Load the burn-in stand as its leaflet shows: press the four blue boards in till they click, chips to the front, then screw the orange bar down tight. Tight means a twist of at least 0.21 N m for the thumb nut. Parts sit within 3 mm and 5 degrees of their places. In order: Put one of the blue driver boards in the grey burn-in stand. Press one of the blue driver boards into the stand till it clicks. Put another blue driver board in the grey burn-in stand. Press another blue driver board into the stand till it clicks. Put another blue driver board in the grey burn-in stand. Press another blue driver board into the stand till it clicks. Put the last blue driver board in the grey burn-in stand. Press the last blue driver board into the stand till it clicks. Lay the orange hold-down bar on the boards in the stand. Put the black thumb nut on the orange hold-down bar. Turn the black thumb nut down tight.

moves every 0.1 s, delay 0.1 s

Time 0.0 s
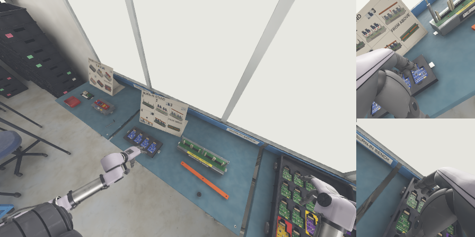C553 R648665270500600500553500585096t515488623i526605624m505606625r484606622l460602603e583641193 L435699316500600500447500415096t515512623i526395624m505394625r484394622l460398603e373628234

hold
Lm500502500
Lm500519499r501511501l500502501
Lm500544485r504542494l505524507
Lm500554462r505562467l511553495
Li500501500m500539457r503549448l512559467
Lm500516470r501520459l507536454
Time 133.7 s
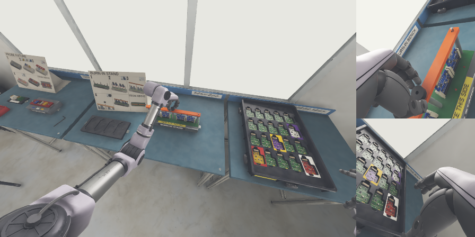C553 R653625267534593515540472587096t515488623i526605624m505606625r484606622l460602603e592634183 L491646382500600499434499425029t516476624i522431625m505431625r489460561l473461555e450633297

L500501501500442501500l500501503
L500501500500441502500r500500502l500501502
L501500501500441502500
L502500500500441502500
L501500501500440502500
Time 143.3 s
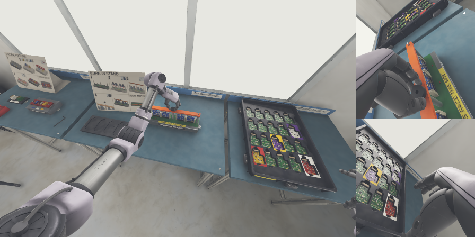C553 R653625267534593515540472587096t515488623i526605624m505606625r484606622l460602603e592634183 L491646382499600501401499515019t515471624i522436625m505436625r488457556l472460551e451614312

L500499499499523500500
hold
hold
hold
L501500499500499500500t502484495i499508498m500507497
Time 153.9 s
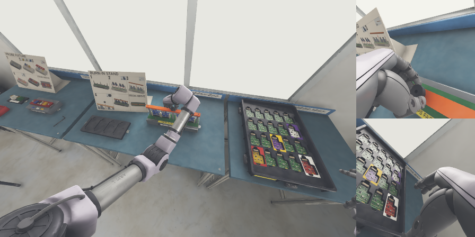C553 R653624267534593515540472587096t515488623i526605624m505606625r484606622l460602603e592634183 L491646382500600499557499418018t516469623i522436625m505436624r489460562l473462556e475628292

L499500500500559499500t502473490i499514496m500513495l500499498
L499500500500559499500t502476491i499512496m500512495r500499497l500499498
L499500500500559499500t501478492m500512496l500499498
L499500500500559499500t501479493i499510497m500510496r500499498l500499498
L499500501499560499500t501480493r500499499
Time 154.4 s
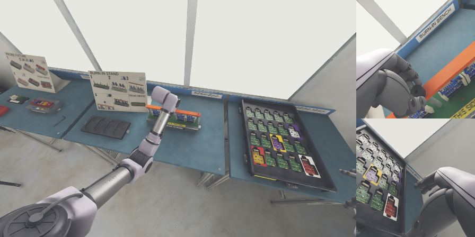C553 R653625267533593515540472587096t515488623i526605624m505606625r484606622l460602603e592634183 L491646381499600500457500410019t516470624i522436625m505436624r488459557l473461553e456635293

L499500501499559499500r500499499l500499499
L499500501499558499500r500498499
L499500501499558498500
L499499501499549498500t501478493i499511497
L500499501499538499500
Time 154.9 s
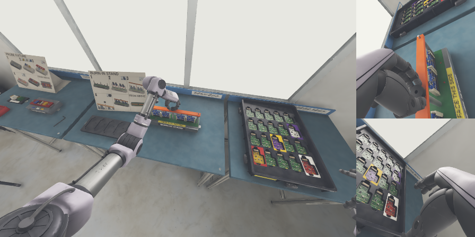C553 R653625267534593515540472587096t515488623i526605624m505606625r484606622l460602603e592634183 L491647381499600501400499492019t516470624i522436625m505436624r488457556l472460551e448621308

L500500501499534500500
L500500500500529500500
L501499499500517500500
Lt500480493
hold
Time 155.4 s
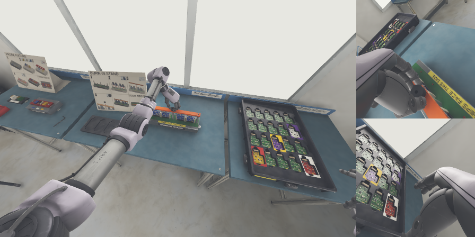C553 R653625267534593515540472587096t515488623i526605624m505606625r484606622l460602603e592634183 L490647381500600501411500545019t516470624i522436625m505436624r488457556l472460551e457600317

hold
Li499509497
Lt501482494m500509497
Lt500492498i500504499m500504499
L501500500500499500500t501500500i500499500m500500499
L500500501500497500500t500501500m500499500
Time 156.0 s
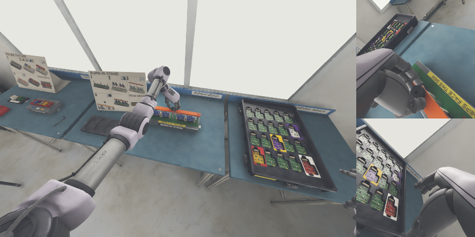C553 R653625267534593515540472587096t515488623i526605624m505606625r484606622l460602603e592634183 L490646381500600500411500545020t515472624i522436625m505436625r488457556l472460551e457599317

L500500501500494500500i500499500
L500500500500489500500i500499500m500499500
L500500500500482500500t500501500i500498500m500498500
L500501500500469500500t500503500i500496500m500497500
L500501500500456500500
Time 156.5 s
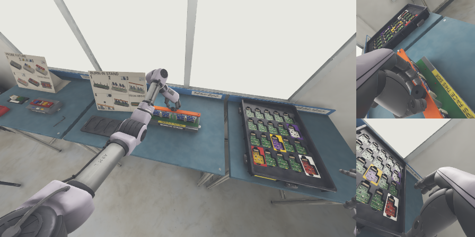C553 R653624267534593515540472587096t515488623i526605624m505606625r484606622l460602603e592634183 L491646381499600500405499530024t515473624i522434625m505434625r488457556l472460551e454608314

L500501498500446499500m500499500r500501502l500501501
L500501499500442499500m500499500r500501505l500501504
L501501500500441499500r500501505l500501504
L502500501500441500500r500501505l500501505
L501500501500442500500r500501505l500501504
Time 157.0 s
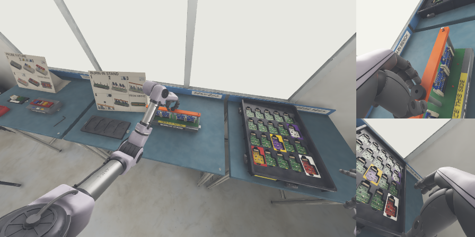C553 R653625267534593515540472587096t515488623i526605624m505606625r484606622l460602603e592634183 L491646381500600499424500435030t515476624i523430625m505431625r488458561l473461555e447631300

L501501500501442501500r500501504l500501503
L500501500500441502500r500501503l500501502
L501501500500440502500
L501500501500441502500
L501500501500441502500
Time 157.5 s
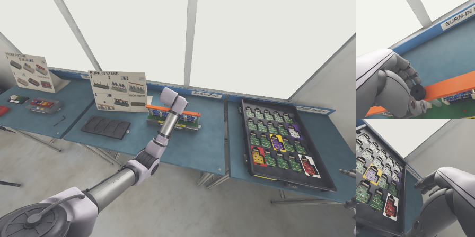C553 R653624267534593515540472587096t515488623i526605624m505606625r484606622l460602603e592634183 L491647382501600499518499402030t515476624i523430625m505431625r489460566l473463559e466635290

L500499501500442502500
L500499501500442502500
L500499500500447502500
L500499500499456502500
L500499500499463501500
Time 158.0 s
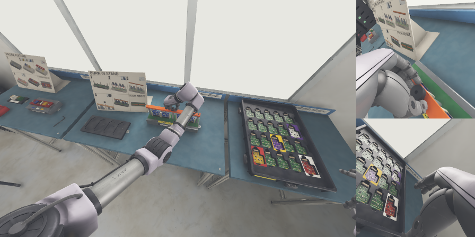C553 R653624267534593515540472587096t515488623i526605624m505606625r484606622l460602603e592634183 L491647382501600500592500460030t515476624i523430625m505431625r489460566l473463559e480617297

L499499500500469501500
L499498500500481500500
L499499499
hold
hold
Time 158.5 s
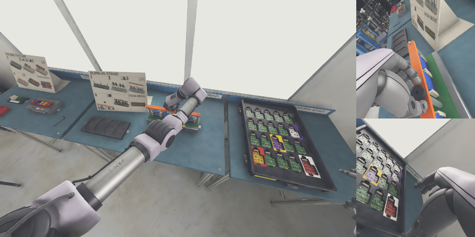C553 R653625267534593515540472587096t515488623i526605624m505606625r484606622l460602603e592634183 L491646382500600500600500495030t515476624i523430625m505431625r489460566l473463559e484598306

Lt500498500i500502500m500501500
L501501501500501500500t500495500i500505500m500505500
Lm500505501
L500500500500502500500t500496500i500505500
L500500500500503500500t501500500i500501500m500499500
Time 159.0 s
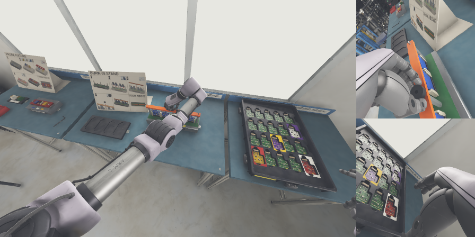C553 R653624267534593515540472587096t515488623i526605624m505606625r484606622l460602603e592634183 L491647382500600500600500494023t515473624i522434625m505434626r489460566l473463559e484598305

L500500500500504500500t501485496i499507498m500507497r500500499l500499499
L500500500500503500500t503470489i499513495m500513494r500500497l500500498
L500500500500504500500t503469488i499515495m500514494l500500497
L500500500500517500500t502472489r500500497
L500500500500531500500r500500497l500500498
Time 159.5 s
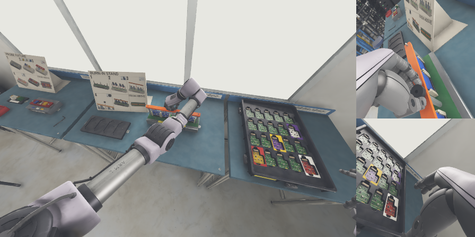C553 R653624267534593515540472587096t515488623i526605624m505606625r484606622l460602603e592634183 L491647382500600500599500488019t515470624i522436625m505436625r489460563l473463557e483602304

L500500500501540500500t503472489i499515495m500514494l500500498
L500500500500548500500t504468486i499517494m500515493r500500497l500500498
L500500500500555500500t505466485i499518494m500517493l500499498
L500500500500558500500t505465484i499518493m500517492r500499497l500499498
L499500500501559500500l500499498
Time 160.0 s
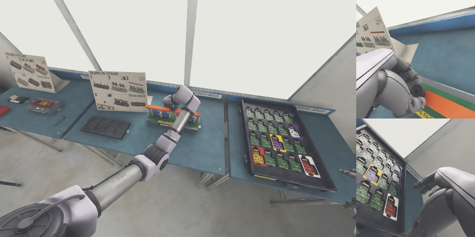C553 R653624267533593515540472587096t515488623i526605624m505606625r484606622l460602603e592634183 L491647382500600499558499418018t514470624i522436625m505436625r489460559l473462554e476626293

L499500500501559499500t505467485i499517494m500516493r500499498l500499498
L499500500500560499500t504468486i499516494r500499499
L500500500500559499500t504469487m500515494r500499499l500499499
L500500500500558499500
L500500500499559499500t503470488i499515495m500514494r500499499
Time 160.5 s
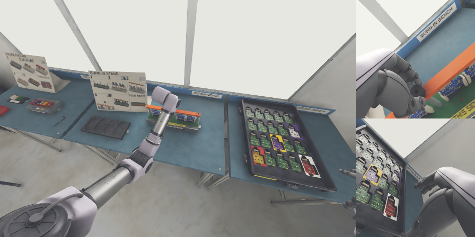C553 R653625267533593515540472587096t515488623i526605624m505606625r484606622l460602603e592634183 L491647381499600500459500409019t515470624i522436625m505436625r488458556l472460551e458636292

L500500501499555499500t503471488l500499500
L500500500499534499500t502472489
L500500500499514498500m500513495
hold
hold
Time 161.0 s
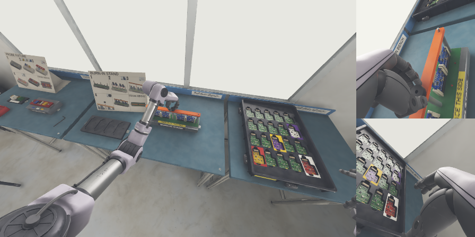C553 R653625267534593515540472587096t515488623i526605624m505606625r484606622l460602603e592634183 L491647381500600500414500450019t518470624i522435625m505437625r488457555l472459551e446630301

L501500500500508500500t498472489
L501500500500516500500
L500500500500521500500
L500500500500524500500
L501500500500525500500
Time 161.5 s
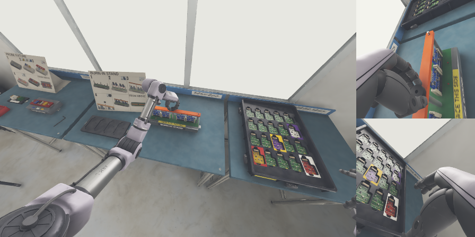C553 R653625267534593515540472587096t515488623i526605624m505606625r484606622l460602603e592634183 L491647381500600501405500469018t518470624i522436625m505437625r488457555l472459551e446627303

L501500499499524500500t498473490i499515495m500511495
L501499498499516500500
Lt497473490
L501500498t497474490m500510495
Li499514495
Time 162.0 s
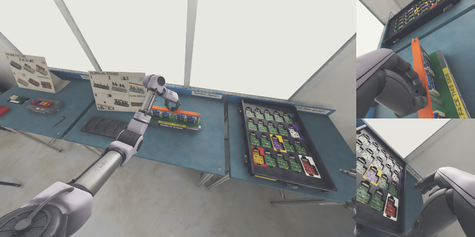C553 R653625267534593515540472587096t515488623i526605624m505606625r484606622l460602603e592634183 L491647382500600500400500496018t517470624i522436625m505438625r488457555l472459551e448620309

L501500499500502500500
L501500498500508500500
L501500498500516500500t497472489i499515495
L501500499500521500500
L500500499499524500500
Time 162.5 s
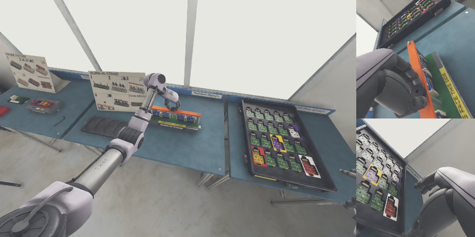C553 R653625267534593515540472587096t515488623i526605624m505606625r484606622l460602603e592634183 L491647382500600501400500509018t517470624i522435625m505438624r488457555l472459551e449617310

L500500499499526500500
L500500498500524500500t496472488i499516494m500511495
L500499497500516500500
L500500497
hold
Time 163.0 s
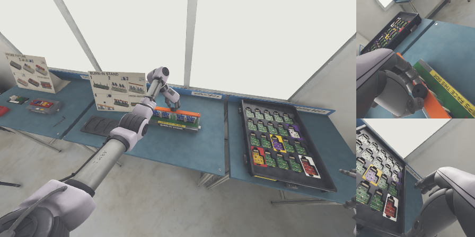C553 R653624267534593515540471587096t515488623i526605624m505606625r484606622l460602603e592634183 L491647382501600501409500542017t511469623i522435625m505440624r488457555l472459551e456601316

Lt503473489i499517494m500508496
Lt503479493i499513496m500506497
Lt501493498i500504499m500502499
Lt499500500i500499500m500499500
Lt499500500
L499500497t499500500i500499500m500499500
Li500499500
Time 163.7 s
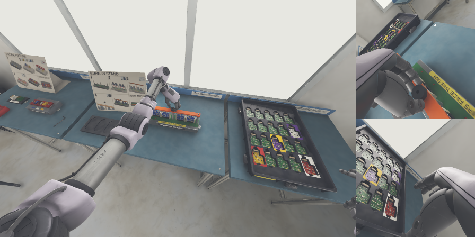C553 R653624267534593515540472587096t515488623i526605624m505606625r484606622l460602603e592634183 L491647382501600500410500543022t511472624i522434625m505437625r488457555l472459551e457600317

Lt500501499i500497500m500498499
Lt502505500i500495500m500494500r500501503l500501502
Lt504505500m500492500r500502506l501502505
Li500499500m500494501r500503507l501502506
Lt502501500m500498500r500502506l500502505
Lt501499500r500501504l500501503
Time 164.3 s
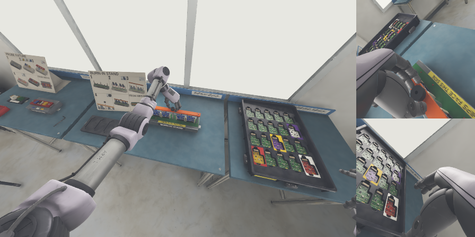C553 R653625267534593515540472587096t515488623i526605624m505606625r484606622l460602603e592634183 L491647381500600500410500543034t514478624i523429625m505429625r489459561l473462556e457600317

Lm500501500r500500503l500500502
hold
Ll500500501
L500499500
L500496500
L500492499
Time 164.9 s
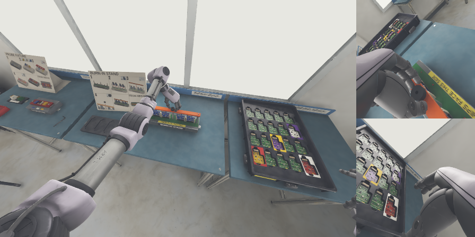C553 R653625267534593515540472587096t515488623i526605624m505606625r484606622l460602603e592634183 L491646381500600500410500543032t515477624i523429625m505429625r489460566l473462560e457600317

L499486497500497500500
L498482494500494500500
L497482487500489500500
L496483479500485500500
L494484473499483500500
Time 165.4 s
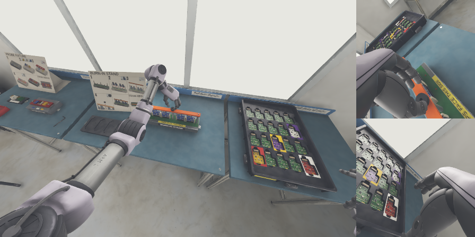C553 R653624267533593515540472587096t515488623i526605624m505606625r484606622l460602603e592634183 L490638378500600501406500533032t515477624i523429625m505429625r489460566l473462560e453608314

L493483469499482500500
L492481466499483500500
L492481463499486499500
L493484469499490499500
L496489479499494500500
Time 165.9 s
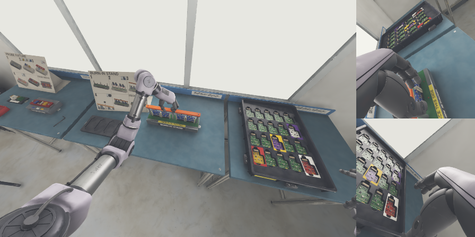C553 R653624267533593515540472587096t515488623i526605624m505606625r484606622l460602603e592634183 L486629361500600501400500505032t515477624i523429625m505429625r489460566l473462560e437626305

L499494490
L499497496499499500500
L499500499
hold
hold
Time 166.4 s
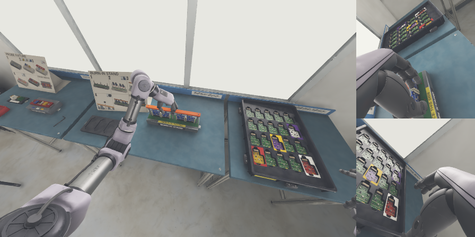C553 R653625267534593515540472587096t515488623i526605624m505606625r484606622l460602603e592634183 L485627357500600500400500501032t515477624i523429625m505429625r489460566l473462560e433628303

hold
hold
hold
hold
hold
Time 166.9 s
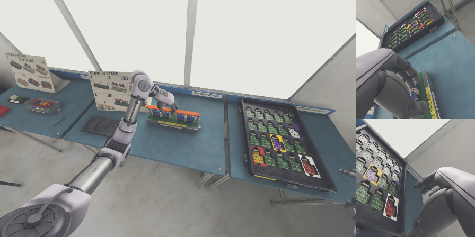C553 R653625267534593515540472587096t515488623i526605624m505606625r484606622l460602603e592634183 L485627357500600500400500501032t515477624i523429625m505429625r489460566l473462560e433628303

hold
hold
hold
hold
hold
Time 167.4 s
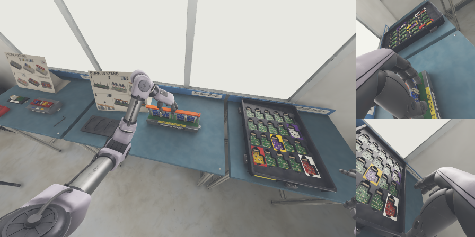C553 R653625267534593515540472587096t515488623i526605624m505606625r484606622l460602603e592634183 L485627357500600500400500501032t515477624i523429625m505429625r489460566l473462560e433628303

done
